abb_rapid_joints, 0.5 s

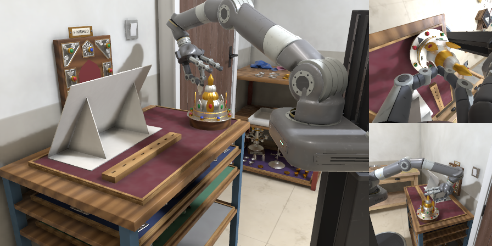R joints 56 58 -2 45 -53 135 121, 374 -520 178, -32 37 -87, -58 65 49, 0, tips 0 5 169, 30 126 155, 0 23 180, -30 127 155. Torso joints 763. Base. Camera 409 871 486, 2 -94 -34, -100 -2 0
MoveAbsJ [56.3,58.1,-1.8,44.9,-53.1,134.6,120.7], vmax, fine, tool0;
g_MoveTo 0.0;
Set_thumb [0.0,4.8,168.7];
Set_index [30.3,126.4,155.1];
Set_middle [0.0,23.0,180.2];
Set_ring [-30.3,126.5,155.3];
Set_torso [763.3];
Set_base [0.0,0.0,0.0];

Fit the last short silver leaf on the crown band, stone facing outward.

MoveAbsJ [56.5,58.9,-1.1,47.4,-49.2,128.0,125.3], vmax, fine, tool0;
Set_thumb [0.0,9.2,166.9];
Set_index [30.3,125.8,155.2];
Set_middle [0.0,5.4,173.5];
Set_ring [-30.3,126.6,155.4];
Set_base [0.2,0.0,0.0];
